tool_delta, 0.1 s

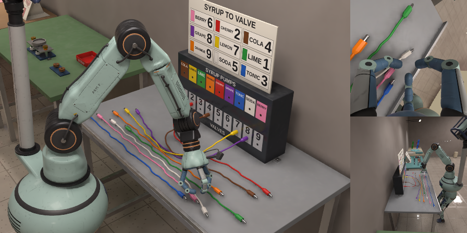R 84 1035 1190, 19 84 -51, -68 -26 -69, 30, tips 0 -23 133, 20 12 133, -19 11 133. Base. Camera 1101, 0 52 85, 100 0 0

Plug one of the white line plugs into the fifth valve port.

R495498507499499501500t500500501i500500500m500500500
